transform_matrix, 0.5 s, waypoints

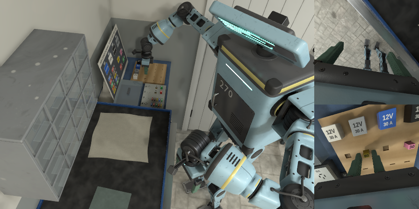R 216 -664 26, -1 1 -100, -50 -87 0, 26. L 415 207 251, 0 0 -100, 0 -100 0, 110. Base. Camera 727 544 1098, -31 -61 -73, -91 41 5
right matrix: 0.866 -0.499 -0.011 0.216 -0.499 -0.866 0.005 -0.664 -0.013 0.001 -1.000 0.026; gripper: 0.026
left matrix: 1.000 0.001 0.000 0.415 0.001 -1.000 0.000 0.207 0.000 0.000 -1.000 0.251; gripper: 0.110
base: 0.000 0.000 0.000

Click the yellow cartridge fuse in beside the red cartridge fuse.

right matrix: 0.867 -0.499 -0.004 0.216 -0.499 -0.867 0.001 -0.664 -0.004 0.001 -1.000 0.018; gripper: 0.000
left matrix: 1.000 0.001 0.000 0.415 0.001 -1.000 0.000 0.208 0.000 0.000 -1.000 0.251
